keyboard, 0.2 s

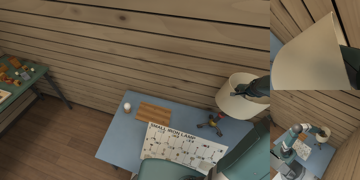R 586 591 414, 25 96 -13, 34 4 94, 62, tips 15 8 124, 24 85 126, 6 85 125. Base. Camera 1693, 0 78 63, 100 0 0

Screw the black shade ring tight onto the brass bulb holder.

> x1
